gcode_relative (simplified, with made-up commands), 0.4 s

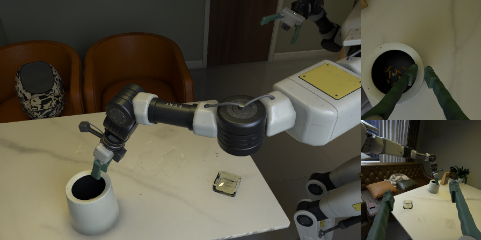R 421 -55 1209, 3 100 -7, 94 -1 34, 124. L 702 681 909, 44 7 -89, 11 -99 -2, 15. Camera 96 1149 1608, 44 -69 -57, -84 -54 0

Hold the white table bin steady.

T2 G91 G1 X-0.4 Y-0.1 Z-2.2 A1.3 B0.3 C0.1 S6.3
